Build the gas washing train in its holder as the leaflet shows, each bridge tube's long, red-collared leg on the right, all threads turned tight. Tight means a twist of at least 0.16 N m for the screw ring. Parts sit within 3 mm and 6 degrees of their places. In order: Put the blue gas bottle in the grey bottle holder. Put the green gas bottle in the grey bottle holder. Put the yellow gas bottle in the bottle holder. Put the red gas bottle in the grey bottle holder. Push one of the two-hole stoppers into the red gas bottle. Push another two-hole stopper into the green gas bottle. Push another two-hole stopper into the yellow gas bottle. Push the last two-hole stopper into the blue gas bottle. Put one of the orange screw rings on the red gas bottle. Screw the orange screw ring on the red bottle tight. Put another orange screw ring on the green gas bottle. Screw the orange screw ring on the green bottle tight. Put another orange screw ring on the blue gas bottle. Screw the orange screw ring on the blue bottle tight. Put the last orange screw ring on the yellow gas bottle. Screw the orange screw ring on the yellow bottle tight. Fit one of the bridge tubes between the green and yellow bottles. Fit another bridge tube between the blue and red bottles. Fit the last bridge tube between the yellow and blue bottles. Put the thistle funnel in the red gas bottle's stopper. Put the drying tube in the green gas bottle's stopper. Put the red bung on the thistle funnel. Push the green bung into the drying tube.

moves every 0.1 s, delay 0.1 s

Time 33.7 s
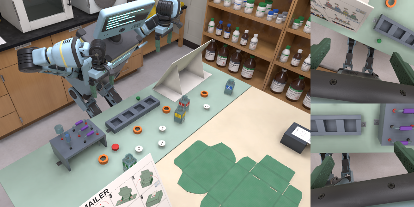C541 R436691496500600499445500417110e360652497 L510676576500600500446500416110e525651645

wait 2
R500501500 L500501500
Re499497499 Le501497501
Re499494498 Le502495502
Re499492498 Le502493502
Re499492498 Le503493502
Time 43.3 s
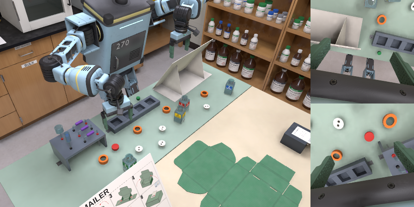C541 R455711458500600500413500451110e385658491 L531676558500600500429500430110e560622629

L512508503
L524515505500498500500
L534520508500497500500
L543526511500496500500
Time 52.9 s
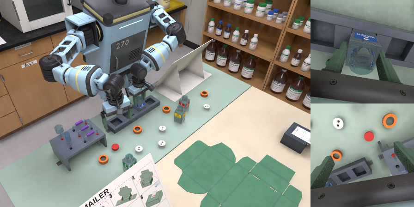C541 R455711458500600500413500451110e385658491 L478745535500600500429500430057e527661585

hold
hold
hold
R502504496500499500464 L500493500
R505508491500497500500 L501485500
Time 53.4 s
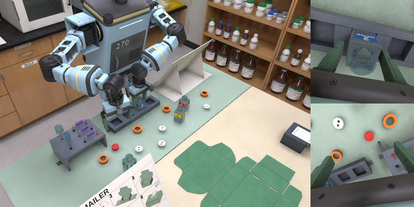C541 R455711458500600500413500451110e385658491 L478745535500600500429500430065e527661585

R510514482500494500500 L501474500
R515520474500491500500 L502467500e504477502
R519527467500489500500 L510468501
R521531462499488500500 L520473503
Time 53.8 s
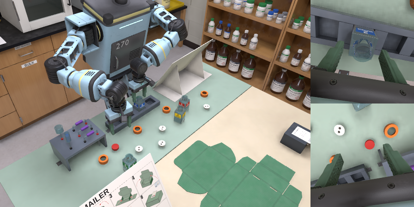C541 R459716451500600501417501444074e393660490 L478735535500600499429499430065e529654586

R520529464499488500500 L535480505
R518524468499490500500 L550485507
R513517477499493500500 L559487509
R508511486499495500500 L561487510
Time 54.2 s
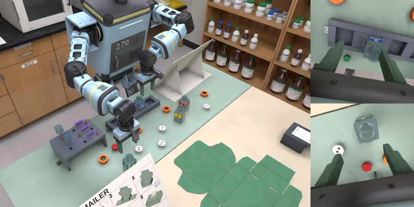C541 R467728437500600501428501431074e413666490 L492726537500600499429499430065e540648593

R503505493 L561486510500500499500
R501502497 L561486510
L561486509e525492530
L560487509e521493528
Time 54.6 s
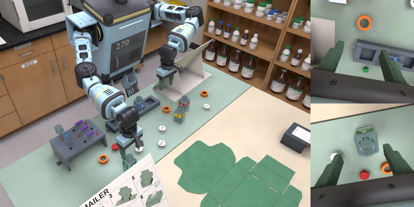C541 R469731433500600500431501428074e420667492 L518719542500600499429500430065e555645607

L556487509
L547490508
L534492505
L521496503
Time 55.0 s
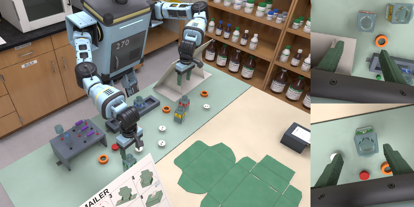C541 R469731433500600500431500428074e421667492 L542714547500600499429499430065e563643619

L509498501
hold
L500500499
hold
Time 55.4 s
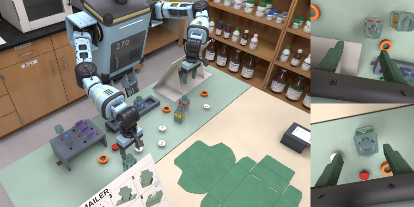C541 R469731433500600500431500428074e420667492 L547713548500600500429500430065e564643621

hold
R498503499
R496508498
R494515498
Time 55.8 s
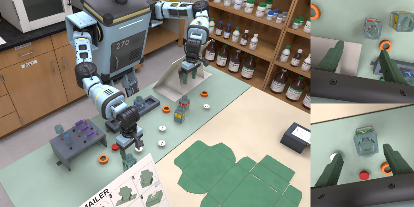C541 R469732433500600500431500428074e420668492 L547713547500600500429500430065e564643621

R495521498500501500500
R497523499
R499523500
R500518500
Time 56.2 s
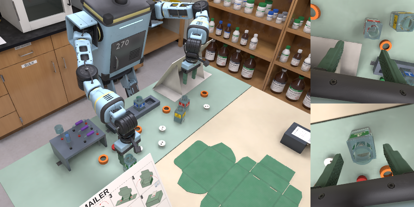C541 R467740432500600500430500428074e421672493 L547713547500600500429500430065e564643621

R500514500
R501508500
hold
R500501499
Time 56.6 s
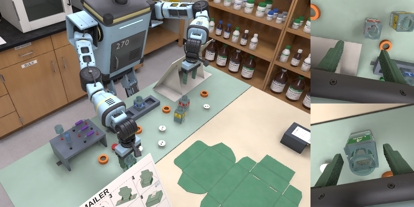C541 R467746432500600500430500428074e424675494 L547713547500600500429500430065e564643621

R500500499500500500460
R500500500500500500460
R500500500500500500460
R500500500500500500460
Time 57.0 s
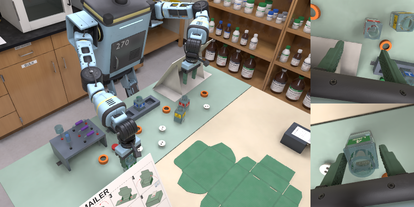C541 R467746432500600500430500428053e425675494 L547713547500600500429500430065e564643621

R500500500500500500490
R500500500500500500490
R500500500500500500490
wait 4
R500493501
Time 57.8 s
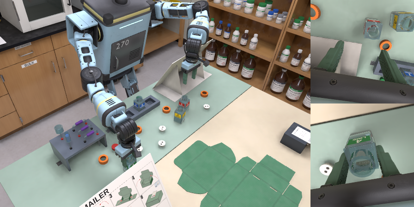C541 R467746432500600500430500428049e425675494 L547713547500600500429500430065e564643621

R499486503
R496483510e471486491
R494485519
R492487526
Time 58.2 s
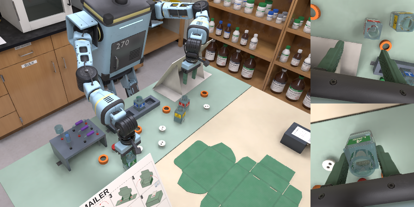C541 R466742434500600500430500428049e418672492 L547713547500600500429500430065e564643621

R490489533
R489492539
R488493545501501500500
R486492551
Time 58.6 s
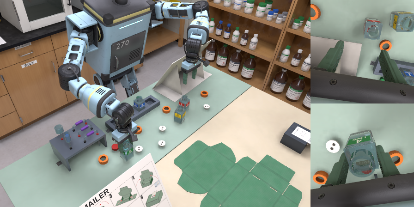C541 R462737447500600499430500428049e400668490 L547713547500600500429500430065e564643621

R484491557e461492505
R483491561e464491507
R482492563501501500500
R482493564
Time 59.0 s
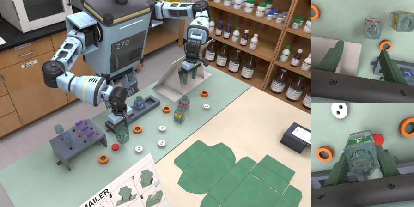C541 R455733470500600499430499429049e383665492 L547713547500600500429500430065e564643621

R482496562
R484497556501501500500
R487498547
R492499532
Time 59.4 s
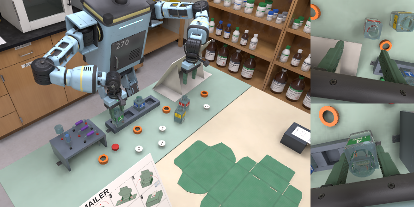C541 R448731496500600499428500430049e372665495 L547713547500600500429500430065e564643621

R495500519
R498500508
R500500502
hold
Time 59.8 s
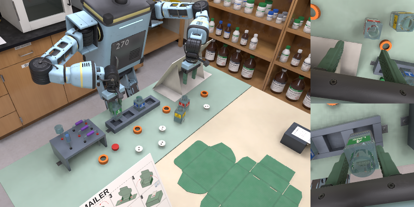C541 R445731505500600500428500430049e370665496 L547713547500600500429500430065e564643621

hold
R499505499
R498510498500501500500
R498515496
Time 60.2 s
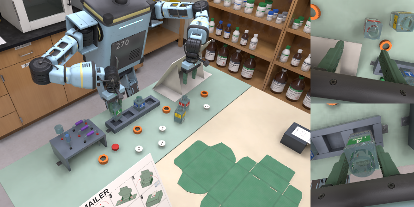C541 R445732505500600500428500430049e370665496 L547713547500600500429500430065e564643621

R499518496500501500500
R499516497e502502499
R499512499e502500499
R500512500
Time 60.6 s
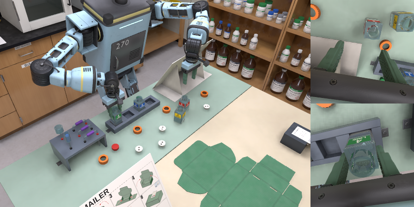C541 R444739504500600500427500431049e370667496 L547713547500600500429500430065e564643621

R500513500
R500512500
R500508500
R500504500
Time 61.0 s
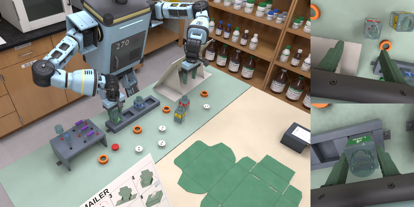C541 R444744504500600500427500431049e371668496 L547713547500600500429500430065e564643621

hold
hold
R500501500500500500516 L500500500
hold
hold
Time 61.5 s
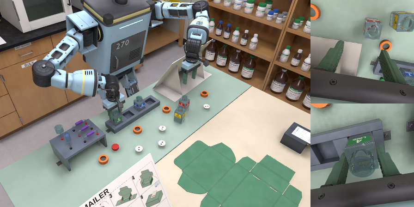C541 R444745504500600499427500431049e371668496 L547713547500600500429500430065e564643621

hold
hold
hold
R500493500 L508501499
R500484500 L518502497500498500500
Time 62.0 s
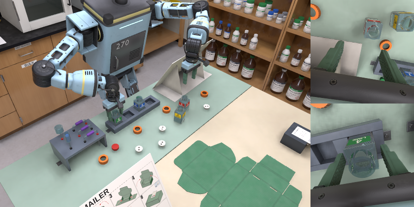C541 R444745504500600499427500431065e371668496 L547713548500600500429500430065e564643621

R500473500 L533504495500496500500
R502466500 L546506493500495500500
R511469501500499500500 L553507492500494500500
R524477502500498500509 L552507491500494500500
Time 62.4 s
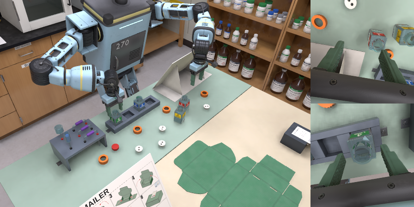C541 R445734504500600500427500431065e370665496 L560714546500600500432500427065e565646621

R540488504500497501500 L539506493500496499500
R553495506500496501500e557501484 L525503496500497499500
R561498508500494500500e565501487 L512501498
R564499508500494499500e566502493
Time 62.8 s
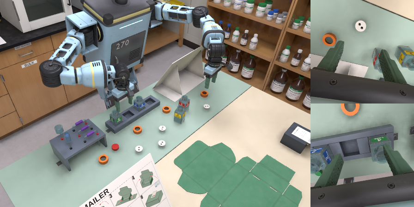C541 R460728506499600500430499428074e386665491 L578717544500600500437500422065e564650618

R565502508500494500500
R565502507500495500500
R565504508500495499500
R566505508500494499500
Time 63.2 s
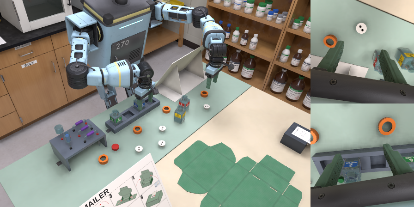C541 R488728509499600500437499423074e415667491 L578717544500600500438500422065e563650618

R565505507500494499500e562502520
R564505507499494499500e560500526
R558505506499495499500e554502529
R550505506500495499500e546503529
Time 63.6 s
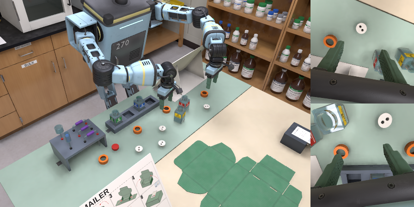C541 R516730513499600500443500418074e441668500 L578717544500600500438500422065e563651618

R535506503
R522505501499498499500
R510503499
hold
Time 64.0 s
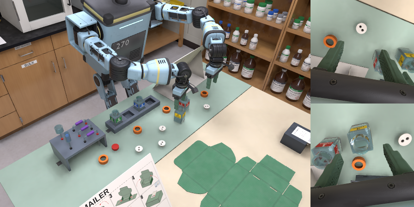C541 R532732515500600500448500415074e456669510 L578717544500600500438500422065e563650618

hold
hold
hold
hold
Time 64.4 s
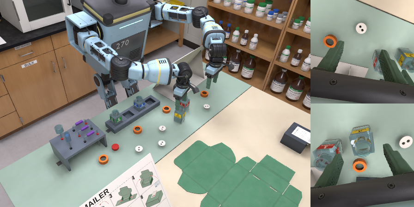C541 R533732515500600500448500415074e457669511 L578717543500600500438500422065e563650618

R500507499500501500500
R500515499500503500500
R500523499
R501527500500501500500
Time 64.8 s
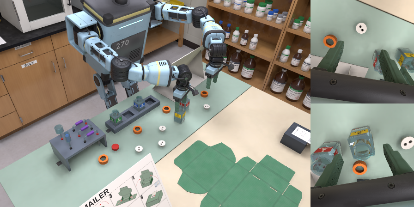C541 R533737515500600500446500416074e457671511 L578717544500600500438500422065e563650618

R500525500
R500519500
R500510500
R500505501
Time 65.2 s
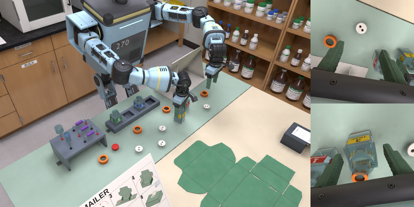C541 R533746515500600500445500416074e457677513 L578717543500600500438500422065e563650618

hold
hold
R500500499500500500460
R500500499500500500460
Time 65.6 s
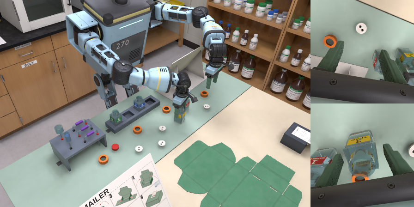C541 R533747515500600500446500416074e457677513 L578717544500600500438500422065e563650618

R500500500500500500460
R500499500500500500460
R500500500500500500490
R500500500500500500490
R500500500500500500490
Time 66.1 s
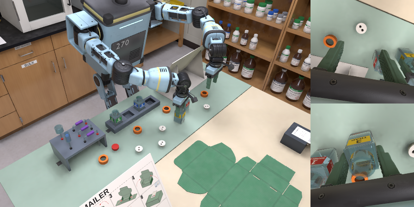C541 R533747515500600500445500416049e457677513 L578717544500600500438500422065e563650618

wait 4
R499493500
R496485500
R485477501500502500500e485486483
R471474502501503500500e473484475
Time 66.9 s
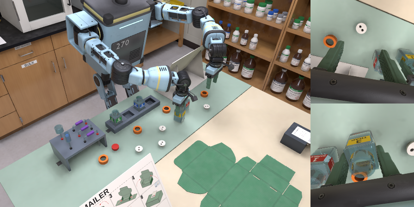C541 R532744515500600500446500416049e456676512 L578717543500600500438500422065e563650618

R455472502501504501500e459484469
R445471503501505501500e451485469
R439472504500505501500e446486471
R439472504500505501500e446486476
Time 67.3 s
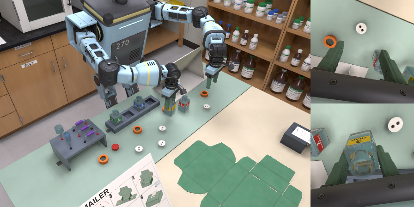C541 R515732516500600500441500419049e441669500 L578717543500600500438500422065e563651618

R439472503501505501500e446486481 L500500500
R439472503501505501500e445486486
R441475503500505501500e446487491
R444482504500505501500
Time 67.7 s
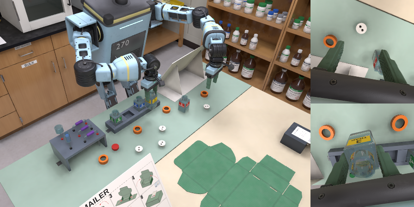C541 R489720517500600500435500424049e417663491 L578717543500600500438500422065e564651618

R449497503501505501500
R455515503501505501500
R465531502
R476537502500502500500
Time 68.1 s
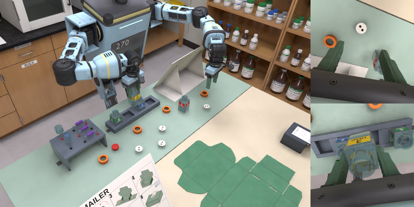C541 R467718518500600500430500429049e397662489 L578717543500600500438500422065e563651618

R485531502
R491520501
R496509500
hold
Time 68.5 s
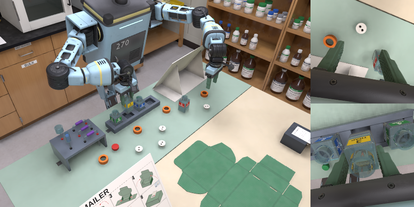C541 R460731518499600500428500430049e389668491 L578717543500600500438500422065e563650618

hold
R501507500500501500500
R502514500500502500500
R501517500e503504500
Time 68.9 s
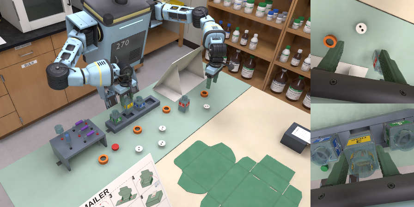C541 R460733518500600500428500431049e389669491 L578717543500600500438500422065e563650618

R501517500
R501517500
R500517500
R500513500
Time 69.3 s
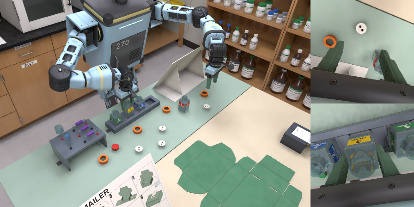C541 R460741518499600500427499431049e390671491 L578717543500600500438500422065e563650618

R500509500
R500505500
R500502500
hold
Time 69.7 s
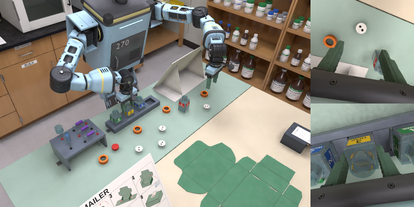C541 R460745518499600500427499431049e391673491 L578717543500600500438500422065e563650618

hold
R500501500501500500516
hold
R500500500
hold
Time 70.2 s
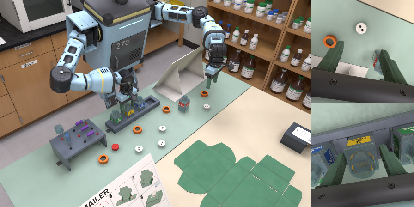C541 R460745518499600500427500431065e391673491 L578717543500600500438500422065e563651618

hold
hold
R500493500 L503497502500497500500
R500485500 L506494506500493500500
